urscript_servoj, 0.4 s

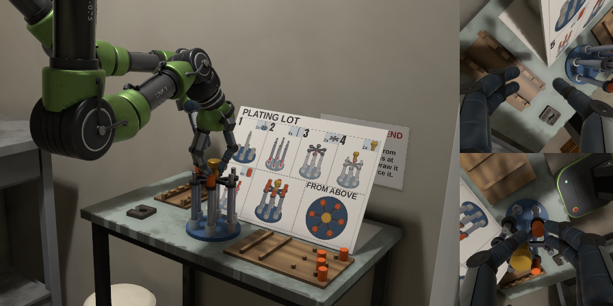R joints -9 -13 119 -20 -73 -149, 430 -198 1021, -3 1 -100, -93 37 3, 21, tips 0 -20 145, 12 18 146, -12 19 147. L joints -12 36 48 50 -104 51, 610 -17 1009, 3 -34 -94, -75 -63 20, 44, tips 0 31 145, 12 -30 147, -12 -30 147. Torso joints 822. Camera -467 -916 1389, 77 58 -28, 61 -80 3
servoj([-0.1617, -0.2263, 2.0757, -0.3413, -1.2728, -2.5922]) # right
rq_move(212) # right
set_thumb([0.000, -0.020, 0.145]) # right
set_index([0.012, 0.018, 0.146]) # right
set_middle([-0.012, 0.019, 0.147]) # right
servoj([-0.2017, 0.6207, 0.8395, 0.8737, -1.8213, 0.8818]) # left
rq_move(166) # left
set_thumb([0.000, 0.031, 0.145]) # left
set_index([0.012, -0.030, 0.147]) # left
set_middle([-0.012, -0.030, 0.147]) # left
set_torso([0.822])

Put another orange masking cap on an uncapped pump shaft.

servoj([0.1194, -0.1927, 2.0680, -0.2852, -1.2618, -2.6978]) # right
rq_move(211) # right
set_thumb([0.000, -0.019, 0.145]) # right
set_index([0.012, 0.019, 0.146]) # right
set_middle([-0.012, 0.018, 0.147]) # right
servoj([-0.2018, 0.6214, 0.8382, 0.8735, -1.8207, 0.8815]) # left
set_thumb([0.000, 0.030, 0.145]) # left
